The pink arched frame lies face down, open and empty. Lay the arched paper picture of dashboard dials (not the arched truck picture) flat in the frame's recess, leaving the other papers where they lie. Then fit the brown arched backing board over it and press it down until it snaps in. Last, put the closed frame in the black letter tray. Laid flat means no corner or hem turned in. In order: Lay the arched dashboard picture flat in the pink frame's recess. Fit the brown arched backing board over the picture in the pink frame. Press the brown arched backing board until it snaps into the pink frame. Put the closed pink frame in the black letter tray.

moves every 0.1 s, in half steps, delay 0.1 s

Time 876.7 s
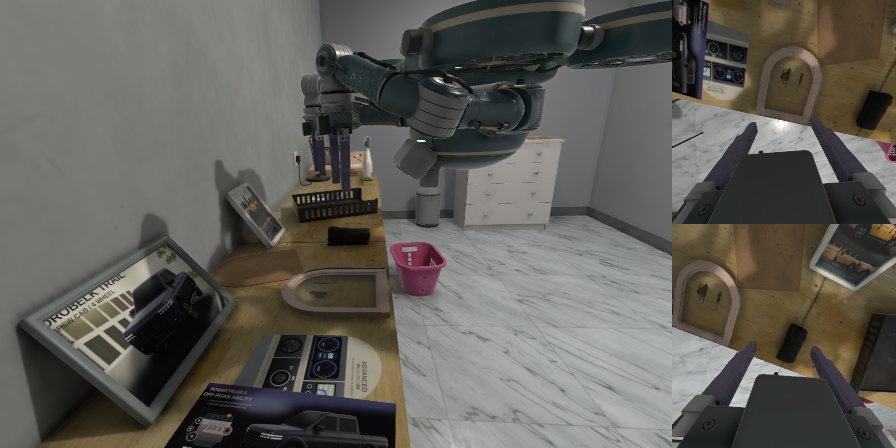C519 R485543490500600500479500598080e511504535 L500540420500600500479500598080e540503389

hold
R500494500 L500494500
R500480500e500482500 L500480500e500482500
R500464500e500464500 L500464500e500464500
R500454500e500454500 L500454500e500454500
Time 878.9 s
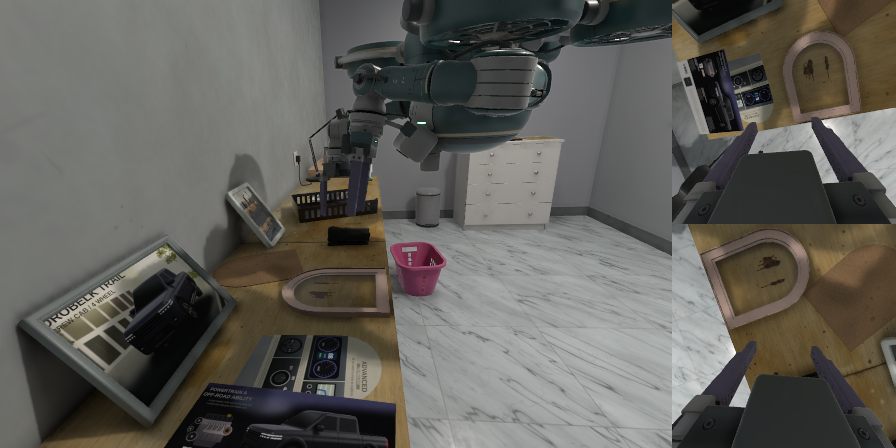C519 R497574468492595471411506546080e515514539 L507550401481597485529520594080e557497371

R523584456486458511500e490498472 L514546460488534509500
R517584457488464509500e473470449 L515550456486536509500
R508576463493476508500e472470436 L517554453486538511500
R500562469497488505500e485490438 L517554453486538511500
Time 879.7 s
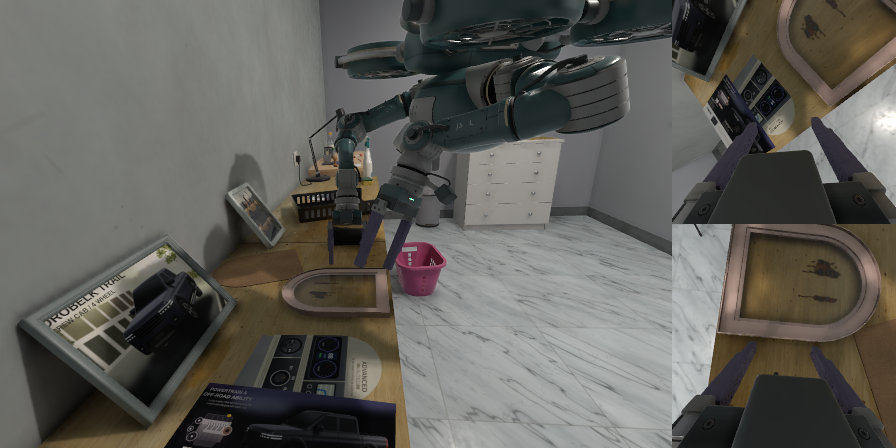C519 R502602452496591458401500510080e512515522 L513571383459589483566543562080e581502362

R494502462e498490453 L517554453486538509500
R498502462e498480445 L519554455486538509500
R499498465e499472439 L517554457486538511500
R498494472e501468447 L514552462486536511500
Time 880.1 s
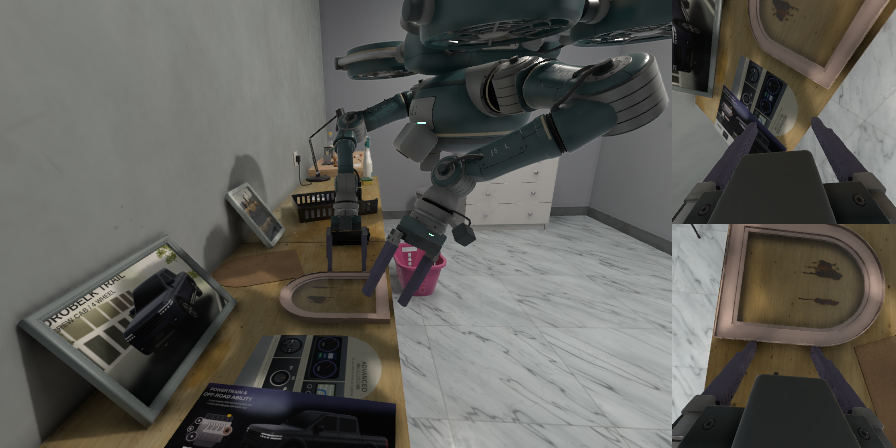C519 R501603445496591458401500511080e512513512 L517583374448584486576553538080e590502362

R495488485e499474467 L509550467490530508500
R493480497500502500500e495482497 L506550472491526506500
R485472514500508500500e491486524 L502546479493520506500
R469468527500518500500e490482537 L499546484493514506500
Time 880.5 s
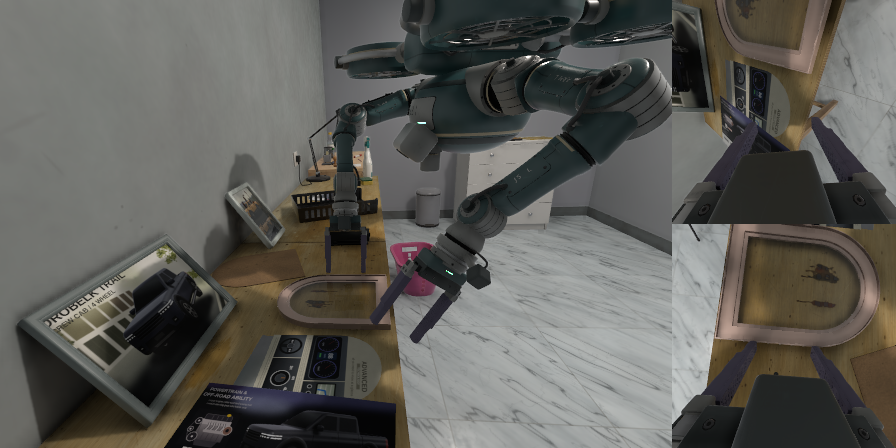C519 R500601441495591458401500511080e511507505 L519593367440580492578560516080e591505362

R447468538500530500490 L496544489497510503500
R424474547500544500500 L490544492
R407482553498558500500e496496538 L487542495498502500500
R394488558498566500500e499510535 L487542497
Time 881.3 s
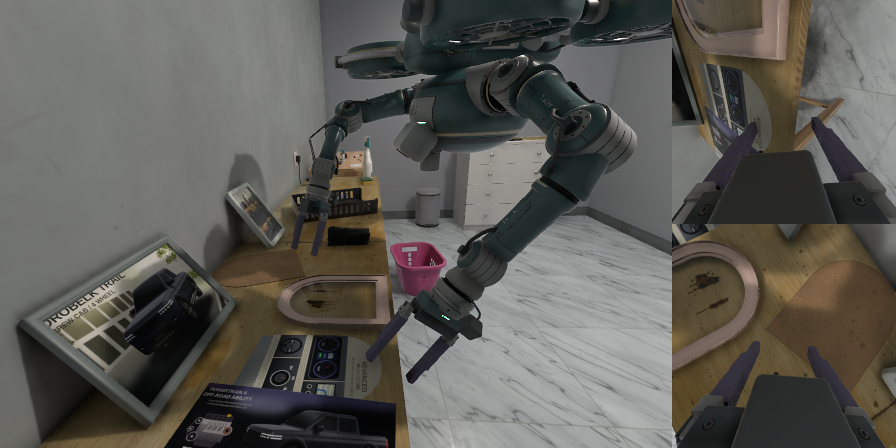C519 R469593460470590469429500571070e509505517 L516609364438578494578562507080e586517366

R445530530500536500500
R467544517500522500500
R483540508
R494522501500504502500 L500500500
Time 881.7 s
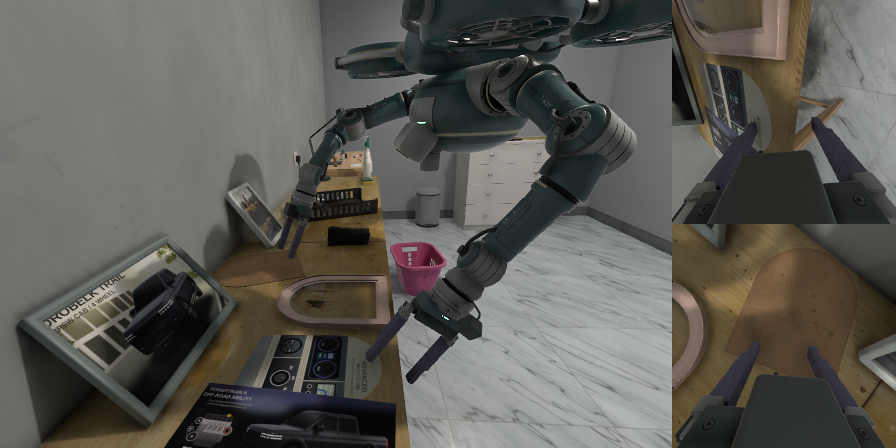C519 R456598467462590478451501587070e511512513 L516609363438578494578562507080e586517366

hold
hold
hold
hold
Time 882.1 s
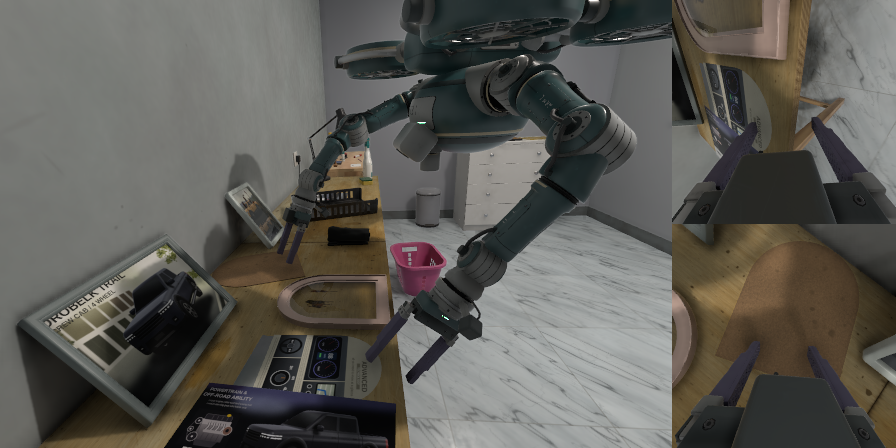C519 R456601468461590479453500588070e513515511 L516609363438578494578562507080e586517366

L500504498500500502500
L499508496
L501510494501500504500
L499508494
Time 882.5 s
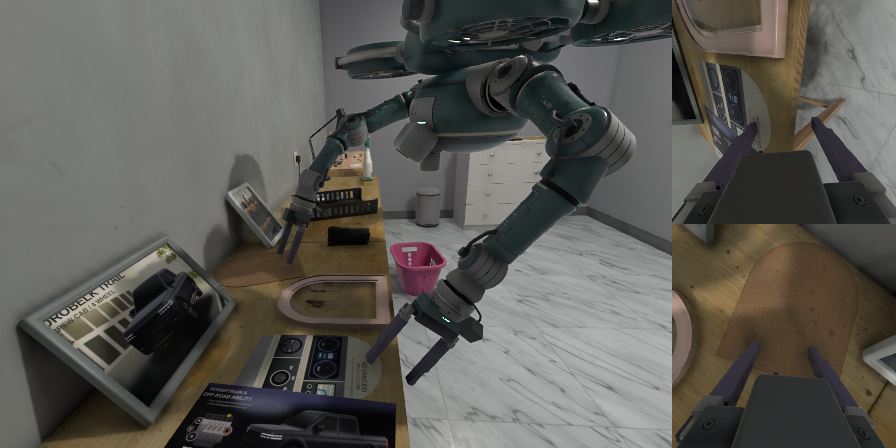C519 R456601468461590479453500588070e513515511 L516610363437578494577563507080e586518366

L501508496498500502500
L500506498
L500506500
L500506500
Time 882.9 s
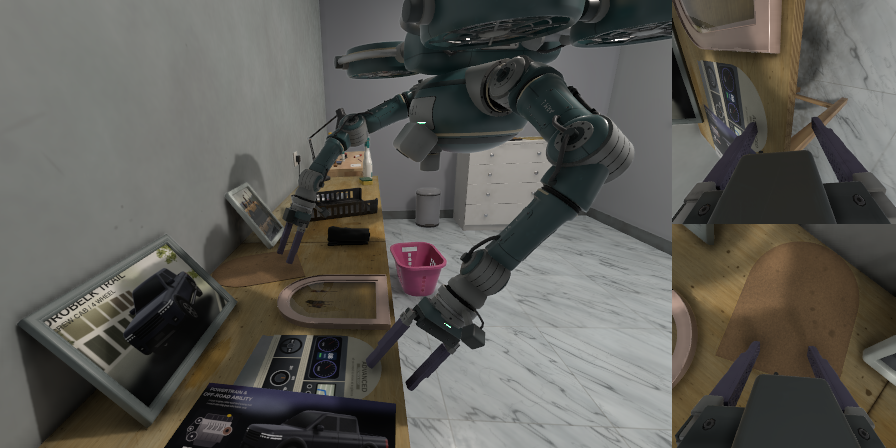C519 R456601468461590479453500588070e513515511 L516611362436576494576564507080e587520367

L500506500
L500506500
L502500500
hold
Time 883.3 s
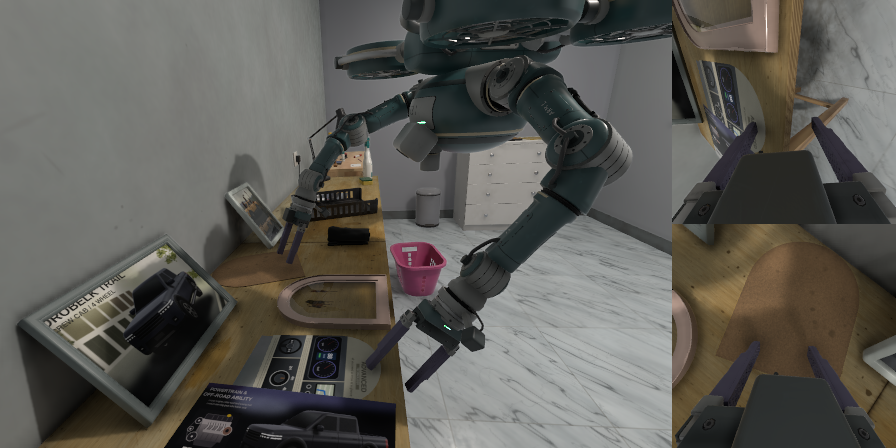C519 R456601468461590479453500588070e513515511 L516612362435576494576565507080e587521368

L500500500
hold
hold
hold
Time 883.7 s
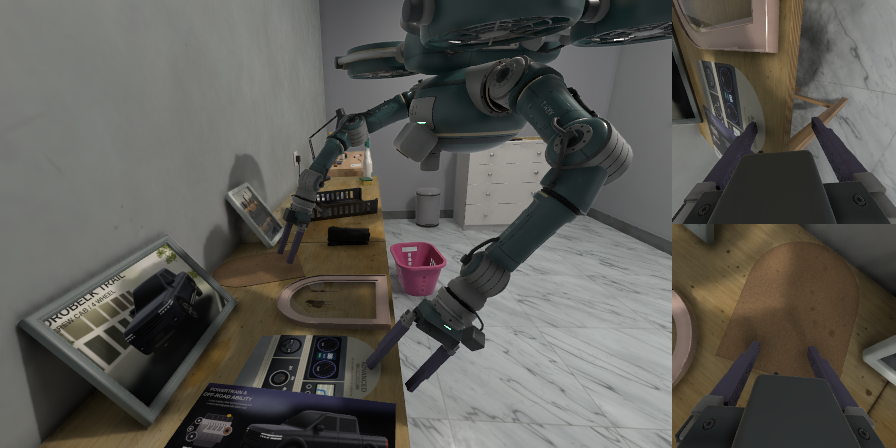C519 R456601468461590479453500588070e513515511 L516612362436576494576565507080e587521367

L502502500
L506502501
L514502499
L522502499
L526502498
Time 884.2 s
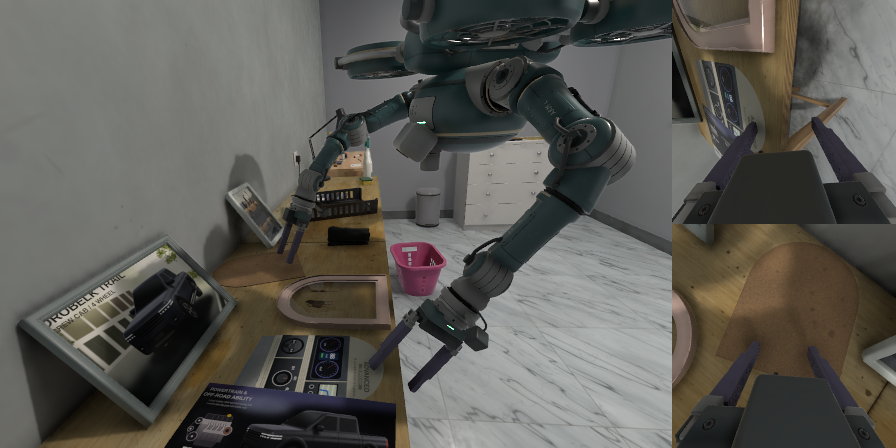C519 R456601468461590479453500588070e513515511 L518612362436576494576565507080e588521367

L529502500
L530502498
L530502498
L532504497
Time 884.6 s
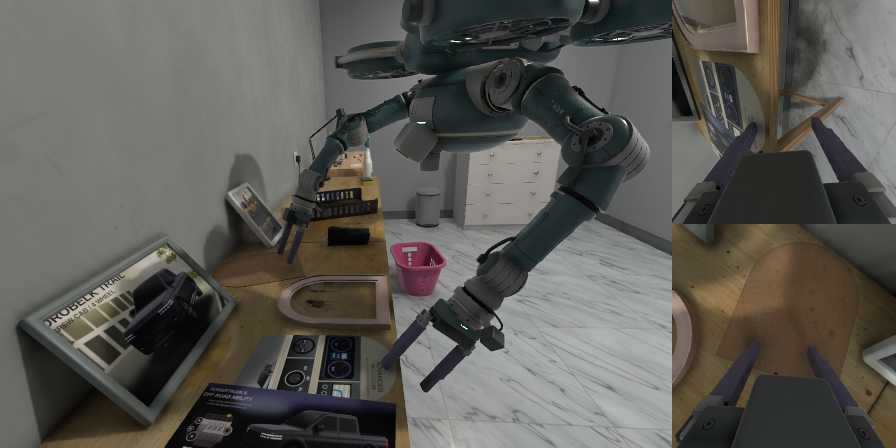C519 R456601468461590479453500588070e513515511 L523612362436576494576565507080e593521367

L530502498
L520502500
hold
L502502500
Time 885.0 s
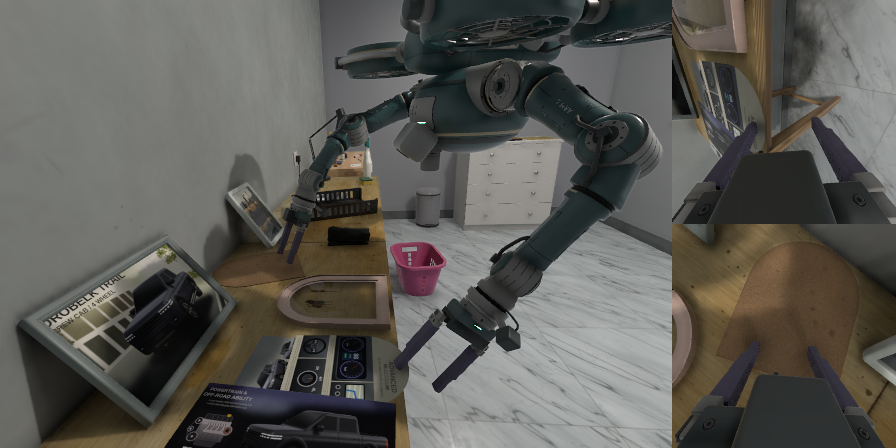C519 R456601468461590479453500588070e513515511 L528612361436576494576565507080e597520367

hold
hold
L496500501499502506460
L489496506499502516460
L489494504498502519460
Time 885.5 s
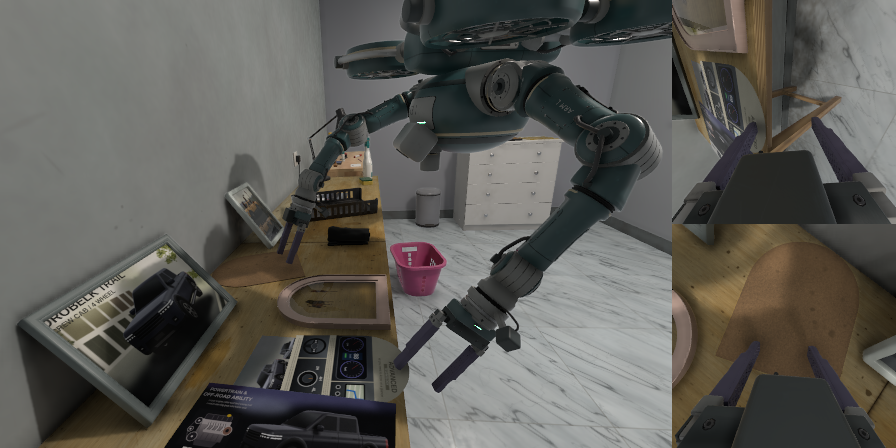C519 R456601468461590479453500588070e513515511 L527612361434575494575566506080e599521368

L490492500496500517500
L496490491493498516460
L498492490495498515460
L496492493496500517460
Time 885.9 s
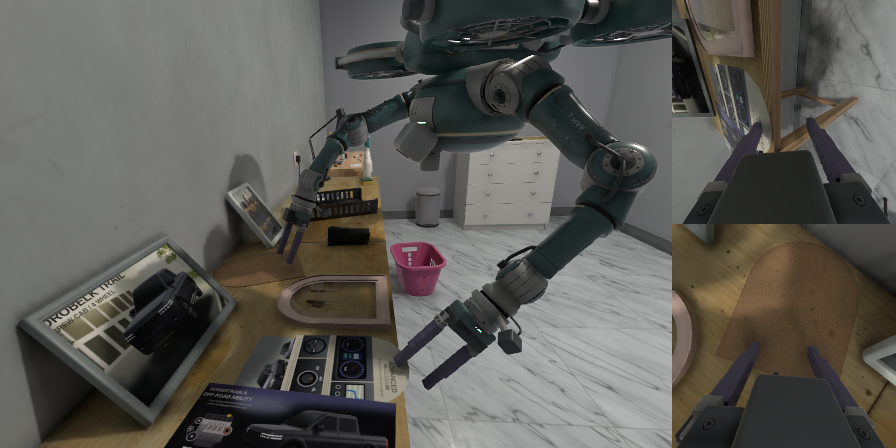C519 R456601468461590479453500588070e513515511 L525610362426567493566575504061e609533379

L491488496494502522460
L487486497493502526466
L487486497494500528500
L487486499494500530500
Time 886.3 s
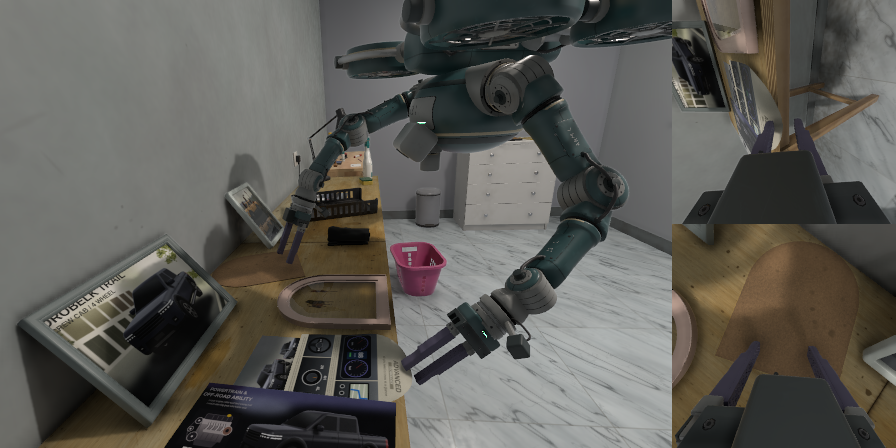C519 R456601468461590479453500588070e513515511 L524609361417555492555583501025e611544393

L487484499492502528500
L489488498492502522495
L494494499496500511500
hold
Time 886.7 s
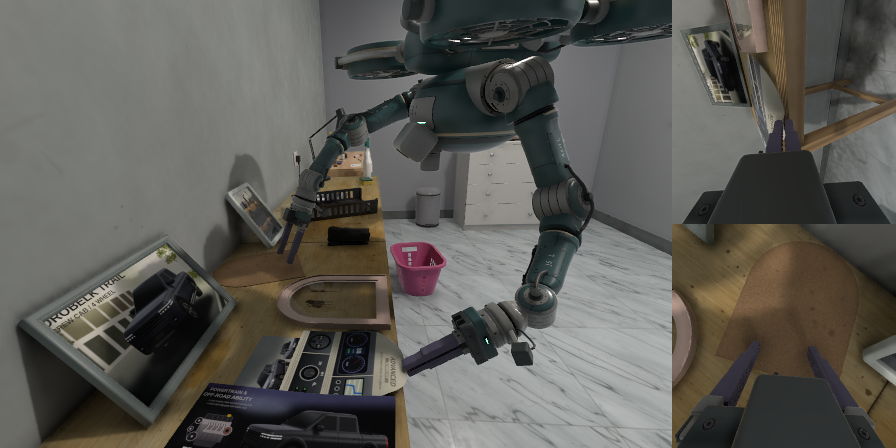C519 R456601468461590479453500588070e513515511 L522606360408538490539592497002e605549401

hold
L496492499499500494500
L491474496499500484500
L487458497497500476500
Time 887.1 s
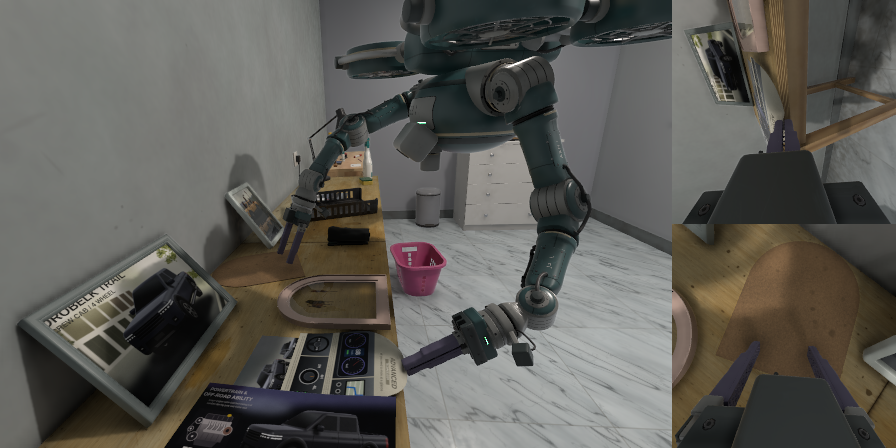C519 R456601468461590479453500588070e513515511 L522605360408538490539592497002e605549401

L484454501497500476500e545420396
L483462508498500480500e511398373
L483468514501502485500e475388374
L483470516501504487500e444388391
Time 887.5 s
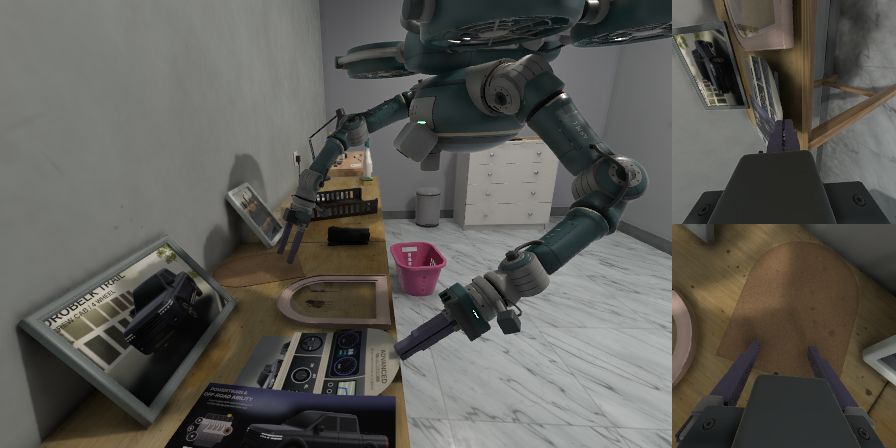C519 R456601468461590479453500588070e513515511 L519597361415552489553585495002e613535383

L494472501501500485500e437394417
L502476489498498482500e448414448
L502476491498498480500
L498470498497500478500
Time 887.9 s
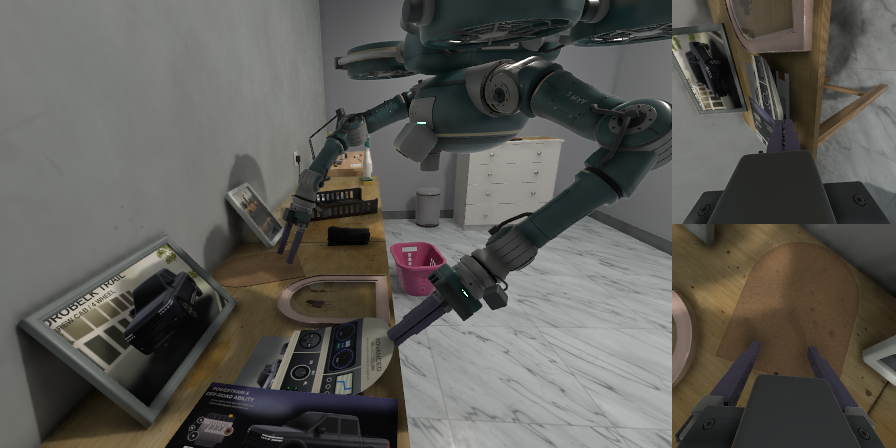C519 R456601468461590479453500588070e513515511 L517592362421561489561579495002e602514366

L494466499497500478500
L492464500497498478500
L492462502499498476500
L491458504498500474500
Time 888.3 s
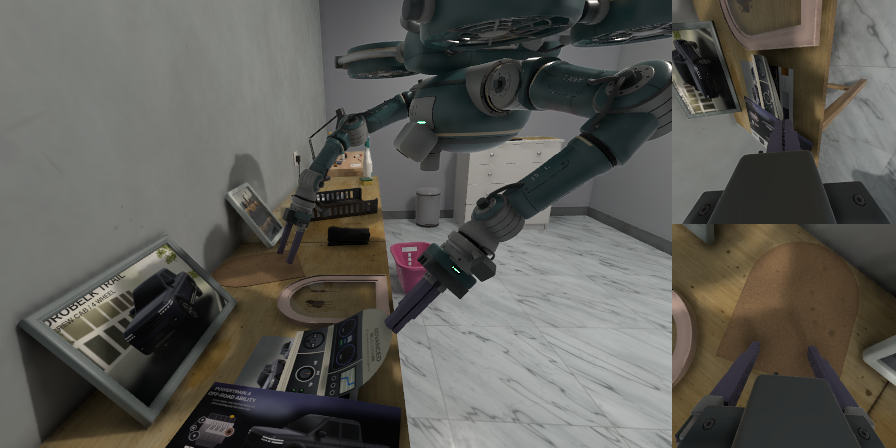C519 R456601468461590479453500588070e513515511 L516585361431571487572569494002e598504362

L489454506500502471500
L490450508500500469500
L488440513499500465500
L485430516498500462500
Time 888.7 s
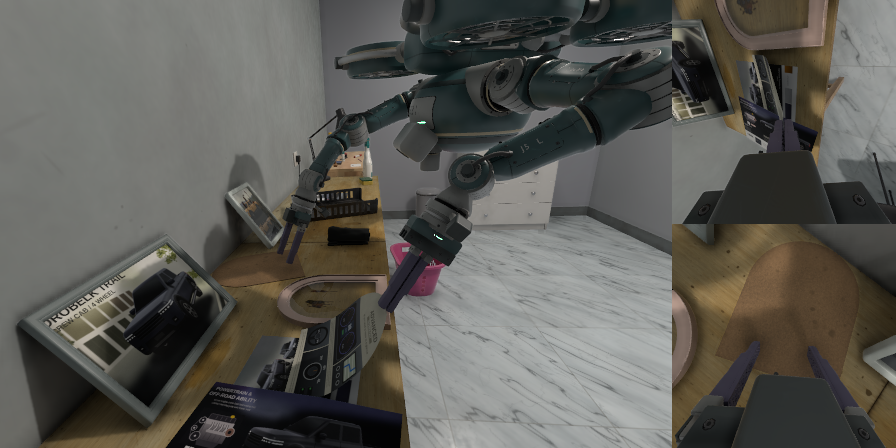C519 R456601468461590479453500588070e513515511 L514575362446583486584554493002e596501362

L485422514499502457500
L487424515499500457500
L490428521497500460500e401516517
L494438530496500464500
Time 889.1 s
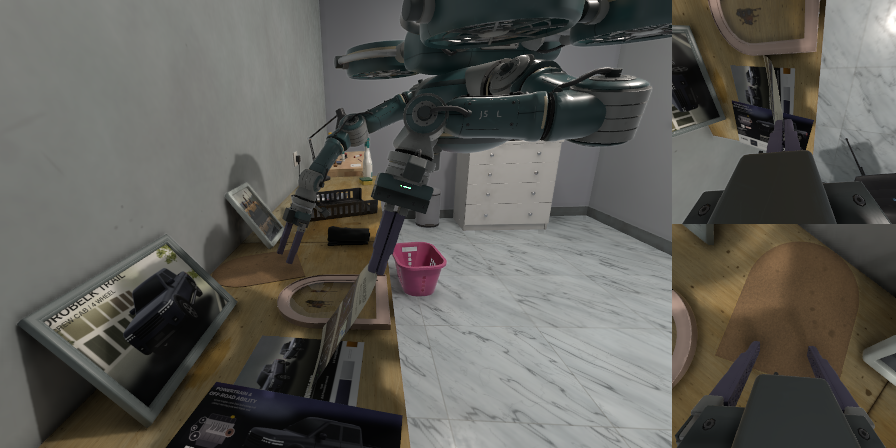C519 R456601468461590479453500588070e513515511 L511560365470594485595529492002e583508363

L501450543495500468500
L508466558496500472500e429488523
L513482571497500478500e448478517
L518494582498500482500e455478518
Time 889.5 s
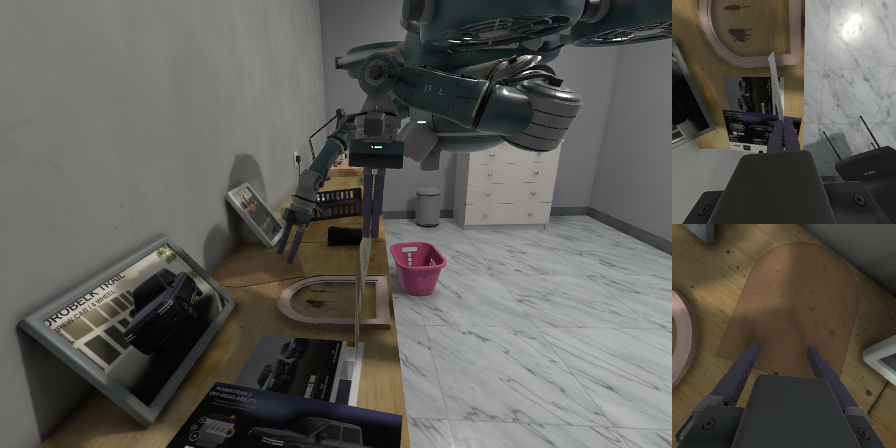C519 R456601468461590479453500588070e513515511 L511550374492598483599507491002e566507367

L519500590499502484500e457476519
L520500592501502484500e454474524
L520500592501500484500e451470529
L520502592501500484500e450466533
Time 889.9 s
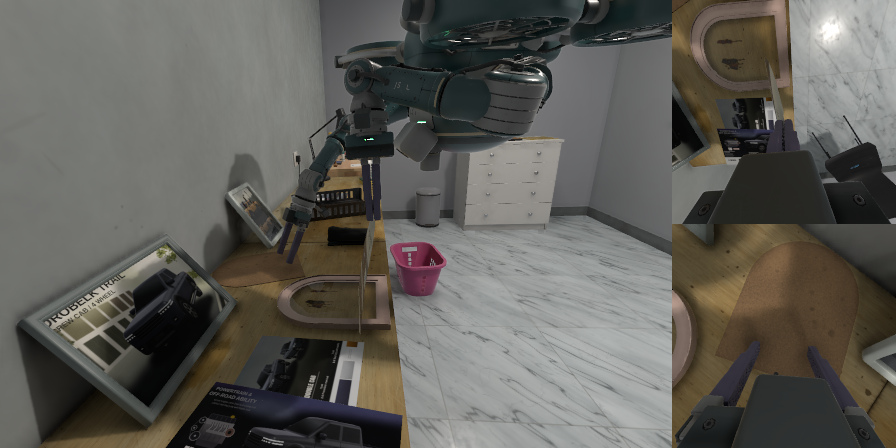C519 R456601468461590479453500588070e513515511 L514549391503598481599495490002e557502372

L520502594501500484500e447460540
L518500582501500485500e453468539
L511500549e475480526
L504502518
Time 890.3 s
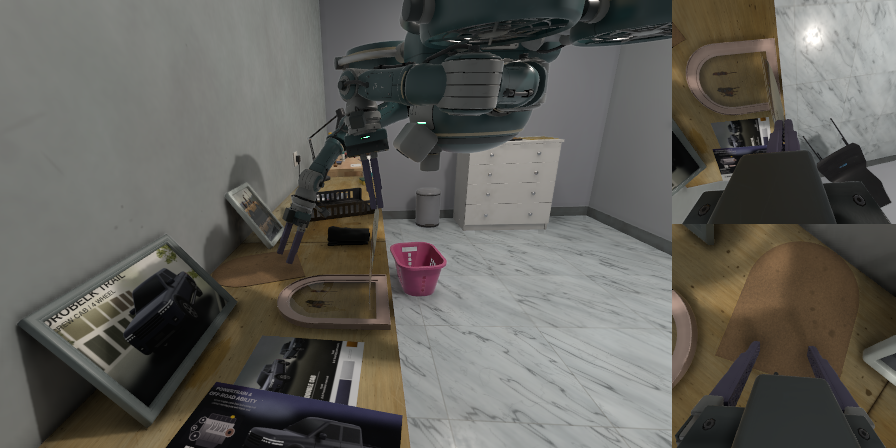C519 R456601468461590479453500588070e513515511 L518549409514597480598484490002e547495379

L500500502502500500500
hold
hold
hold
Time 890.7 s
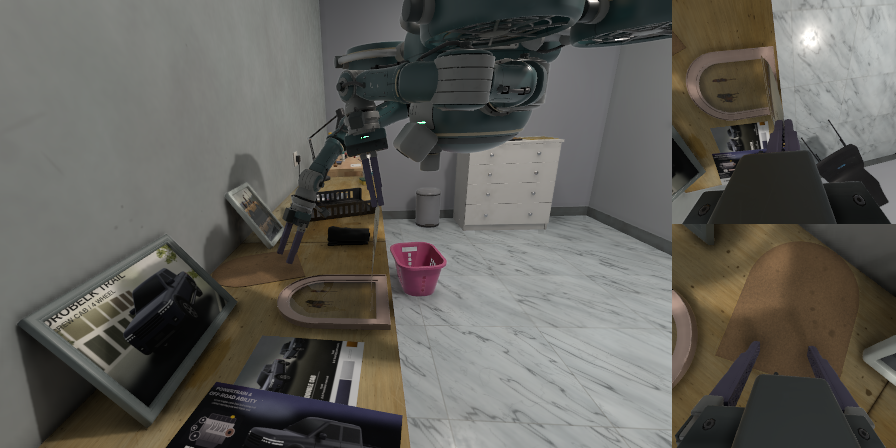C519 R456601468461590479453500588070e513515511 L519549411515597481598483490002e546494380

hold
hold
hold
hold
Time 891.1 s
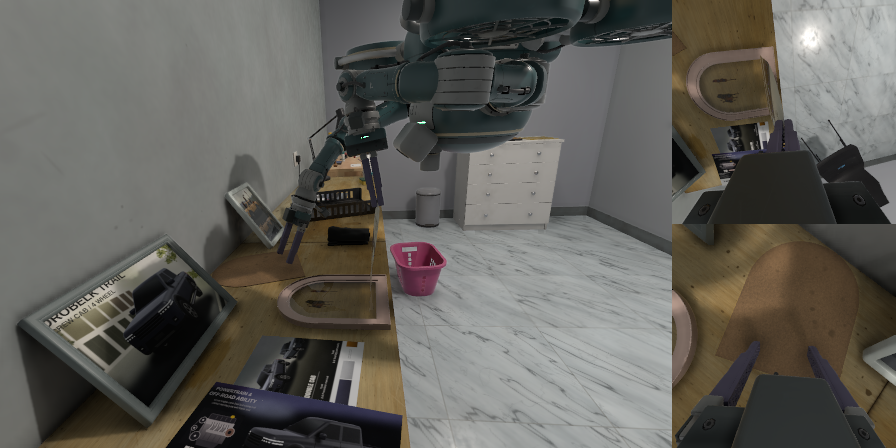C519 R456601468461590479453500588070e513515511 L519549411515597481598483490002e546494380

hold
hold
L486514503496502501500e492494510
L471528506495502503500e482496520
L459534509495502507500e480502523
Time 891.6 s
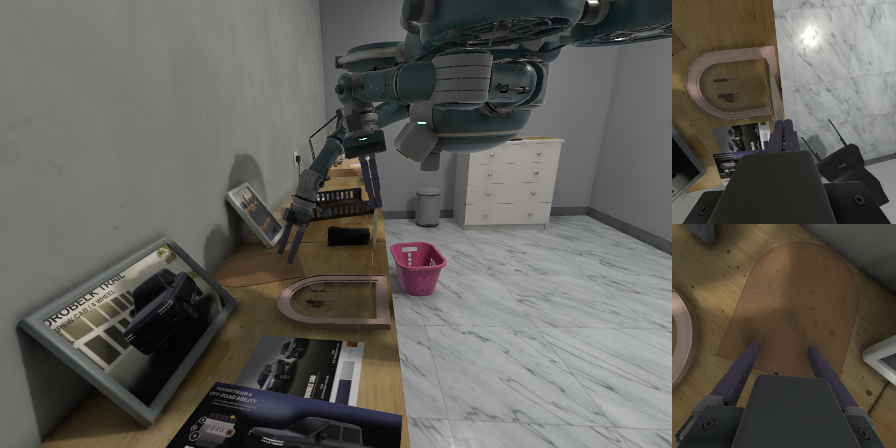C519 R456601467461590479453500588070e513515511 L517551411515597479598483489002e545494381

L455536508496500511500
L448536505497500515500
L444536506500500518500
L442536506502500518500
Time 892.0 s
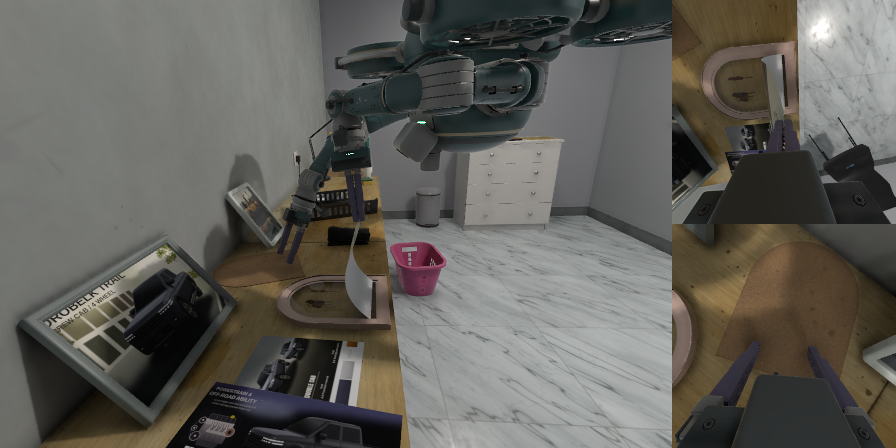C519 R456601468461590479453500588070e513515511 L507558413507597477599490490002e541495386

L444538506501500516500
L446540506501502514500
L448542505503502512500
L450544505502500510500
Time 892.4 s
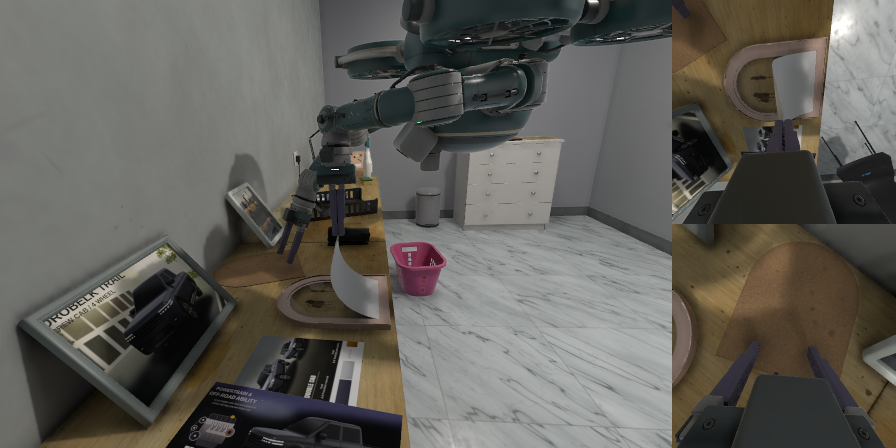C519 R456601468461590479453500588070e513515511 L497565414498598478599500489002e539499390

L452544506502500510500
L452546506500500510500
L452548506501500512500
L454548506501500514500
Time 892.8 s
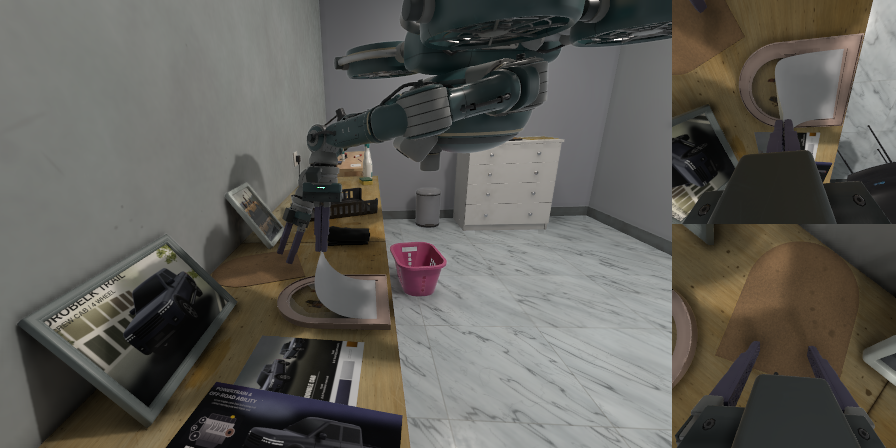C519 R456601468461590479453500588070e513515511 L486575415491597479599507489002e536504396

L456550505501500516500
L458552505502500518500
L460552505502502518500
L466550503503502516500
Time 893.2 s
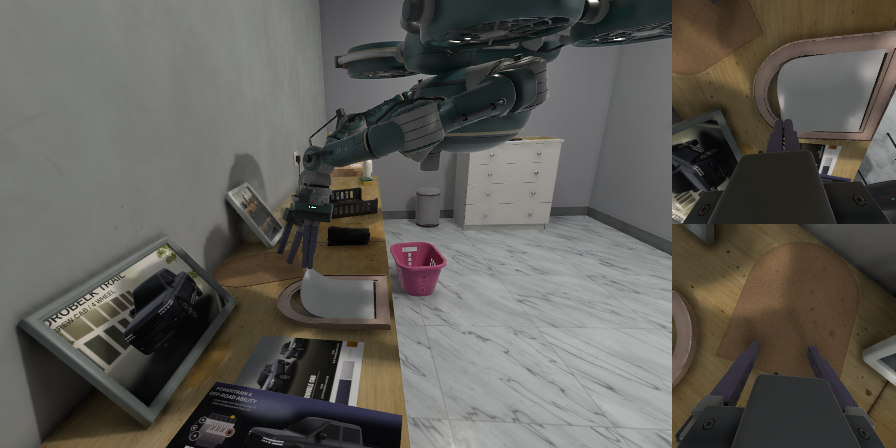C519 R456601468461590479453500588070e513515511 L478585416481596480598517490002e535510402

L470546504503500514500
L474540504502500510500
L480532502499500506500
L488520501
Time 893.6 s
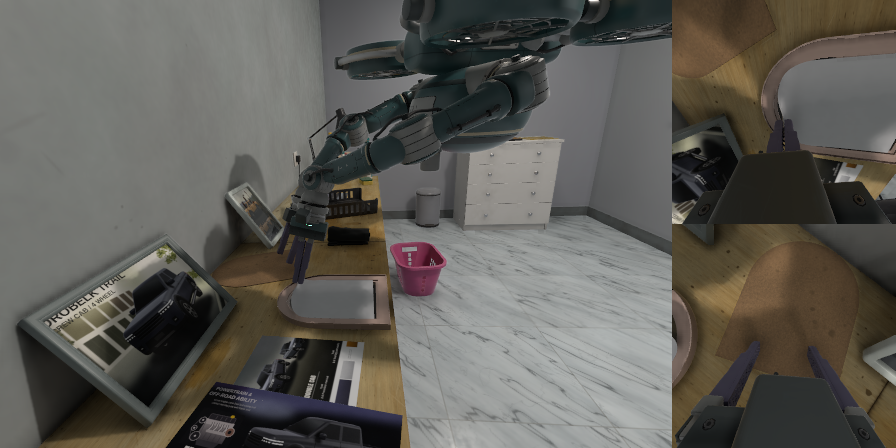C519 R456601468461590479453500588070e513515511 L472593417474595481596524489002e535516408

hold
L498500500500500502500
hold
hold
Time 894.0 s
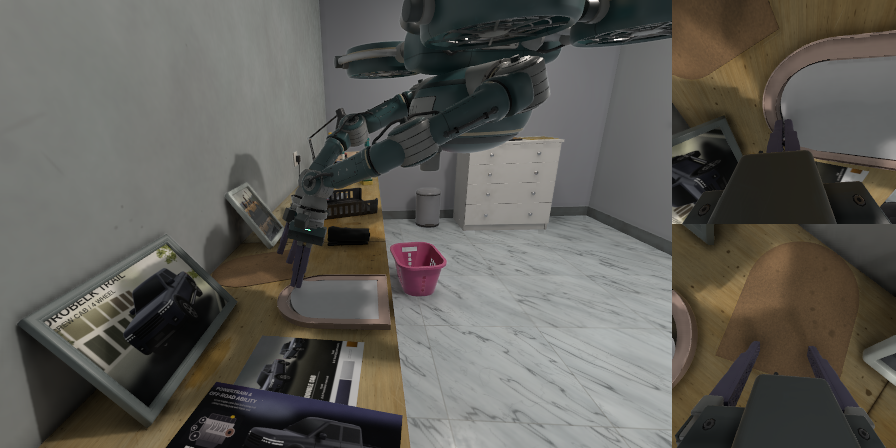C519 R456601468461590479453500588070e513515511 L471596417472594481596526489002e535518411

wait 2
L502500500
L504500501500500500540
L504500499500500500540
L502500500500500500540
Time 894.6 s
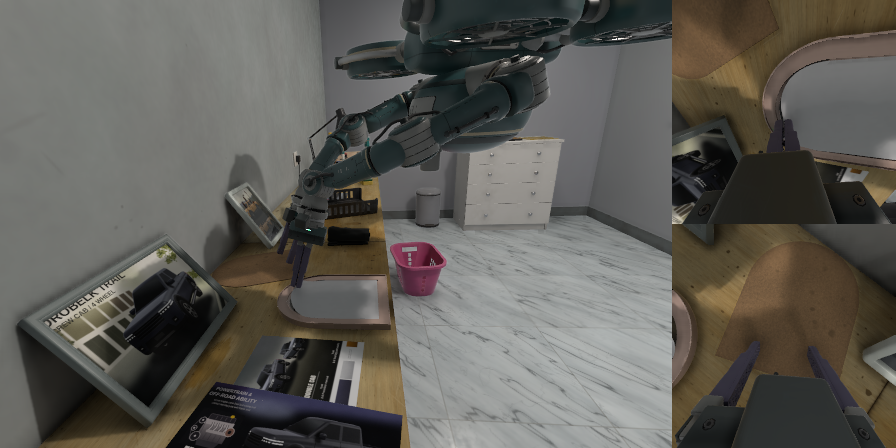C519 R456601468461590479453500588070e513515511 L471596417472594481596526490002e536518410

L500500500500500500540
L500500500500500500540
L500500500500500500539
hold
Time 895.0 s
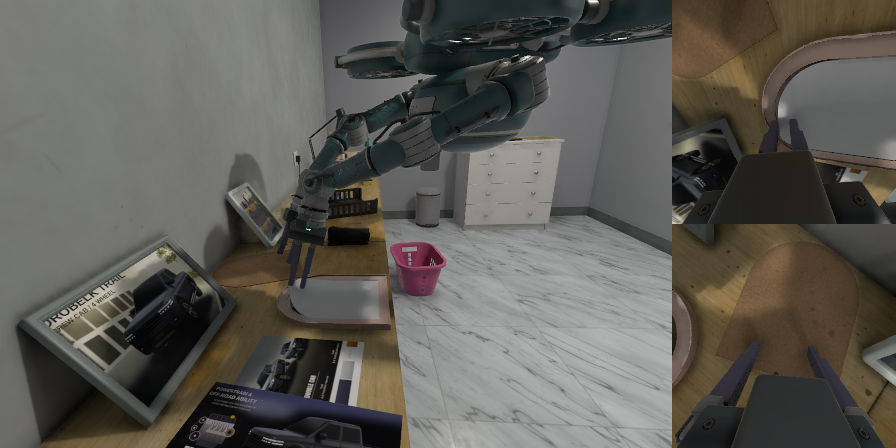C519 R456601468461590479453500588070e513515511 L471596417472594481596526490016e536518410

hold
hold
hold
L500498500
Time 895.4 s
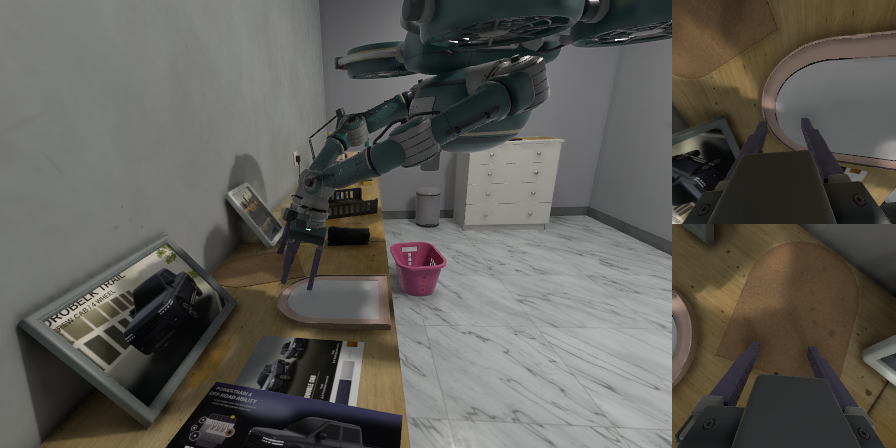C519 R456601468461590479453500588070e513515511 L471596417472594481596526490050e536518410

L500484500
L500468500
L500458498
L500458500
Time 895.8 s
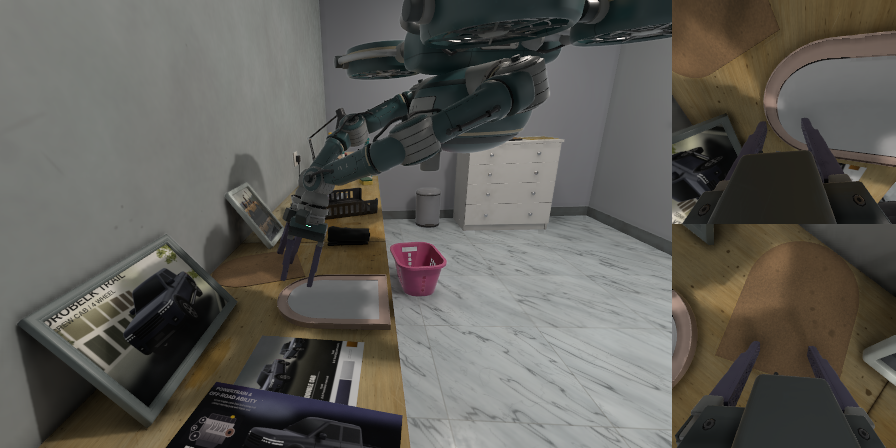C519 R456601468461590479453500588070e513515511 L471593417472594481596526490050e535516407

L502474500
L500490500
hold
hold
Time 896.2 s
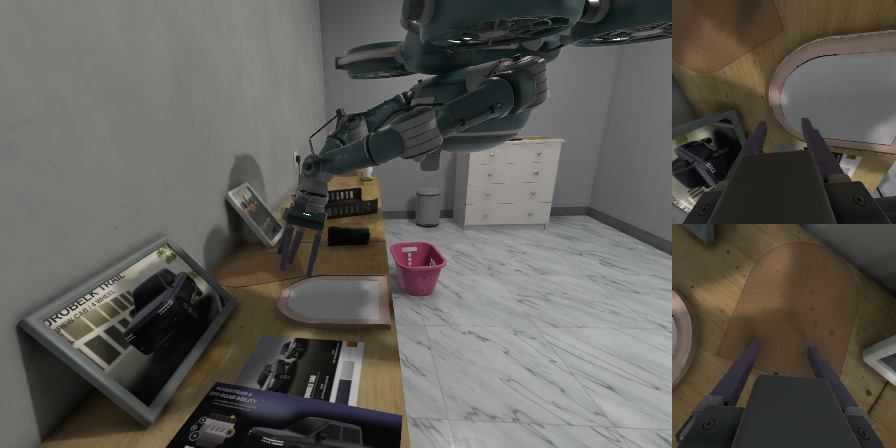C519 R456601468461590479453500588070e513515511 L472587416472594481596526490050e535513404

hold
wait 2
R498510500 L528480496505466495500
R496520501 L558460492510432492500
R498522500 L571448487512412489500e505470466
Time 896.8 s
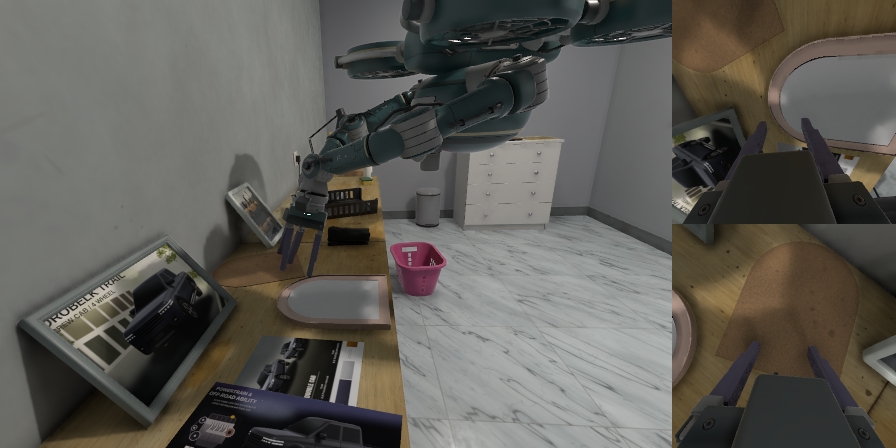C519 R456601468461590479453500588070e513516510 L472587417473594481596526491050e535513404

R502518500 L573448486512412489500
R519510502500510500500 L566454492512420489500
R540510506502522498500e492486520 L560458493510426490500
R561510507501528496500e489488525 L560460493510428490500
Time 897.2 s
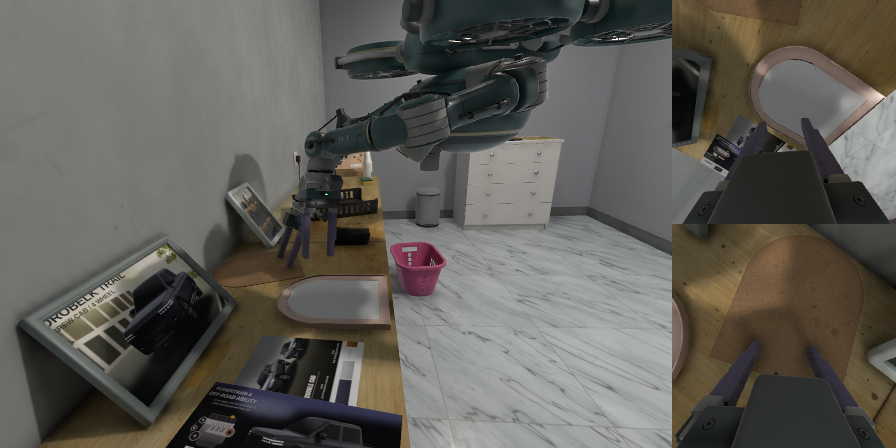C519 R456604468460590480455500589070e514518509 L487576414493598479583517553050e537508397

R571510507503530493500e495496524 L566456494512422487500
R579508504502530491500 L572452495514414487500
R582508503502528489500 L574448494514410487500
R570508503502522489500 L565454496512422487500
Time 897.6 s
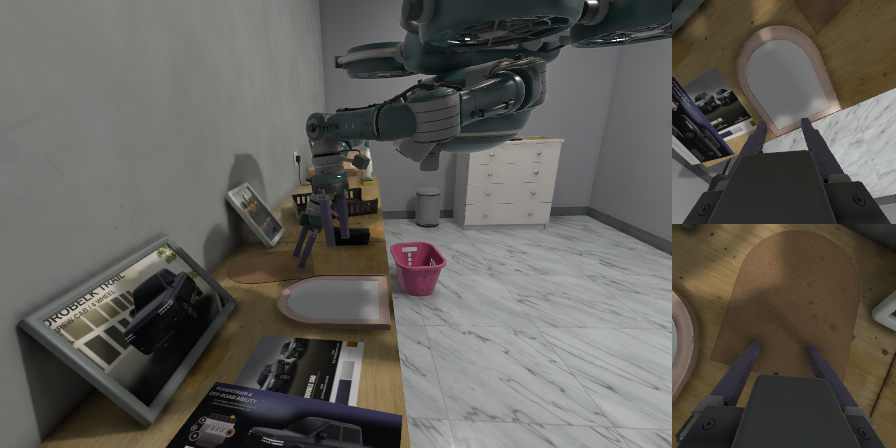C519 R468604469460591489473500596070e512515514 L499567413509599488545506589050e540506390

R544508503502514491500 L538474498507454492500
R519508502501506494500
L504500501500498498500
hold
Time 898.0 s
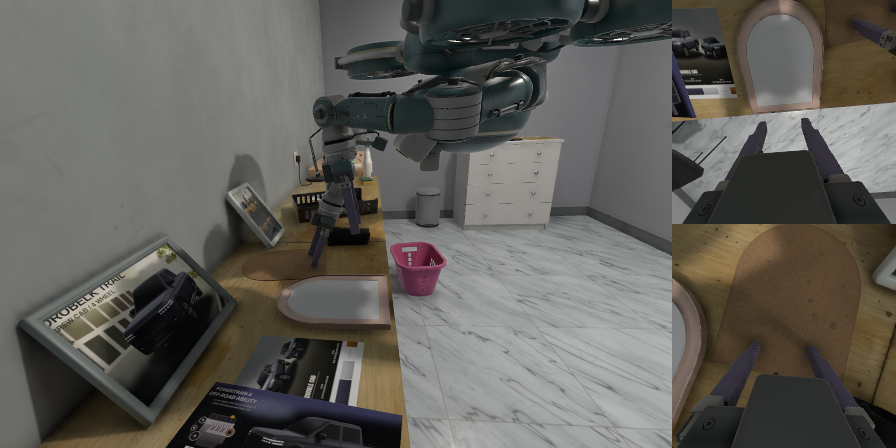C519 R476604469462592494483500599070e512515514 L507561413516599498510500599050e544505384

R509508502
R531508501501504494500
R560508501502510489500
R580508499501514487500
